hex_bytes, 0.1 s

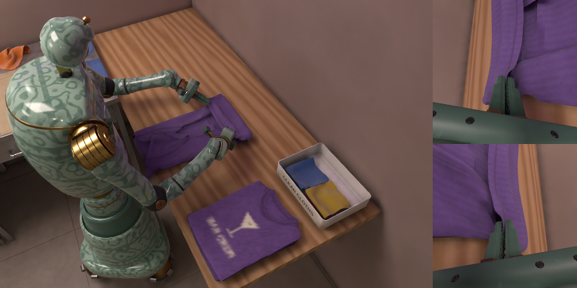R 29 1126 993, 31 53 79, 42 -82 39, 4. L -82 1124 1210, 82 53 -21, -56 82 -12, 3. Base. Camera 1984, -3 77 64, 100 3 0

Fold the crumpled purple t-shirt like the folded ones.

7FD8537F983780681FFFF7F37AB7F67D480E7D8FB8800800800
